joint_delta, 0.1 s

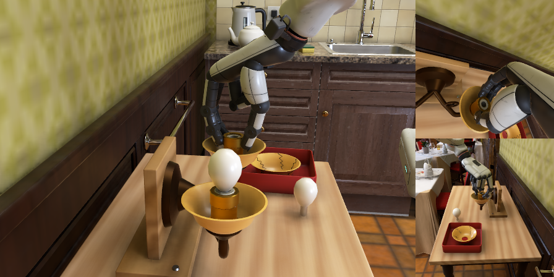R joints -53 19 97 -61 68 75, 520 409 162, 1 1 -100, 95 -33 0, 30, tips 21 41 176, 34 92 178, 9 93 178, -14 61 80, -31 59 72. Torso joints 456. Camera 332 1119 413, 30 -90 -33, -95 -32 1

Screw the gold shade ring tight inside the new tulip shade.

R487585376457722568485t503523493i498488497m500491497r500500500l501500501
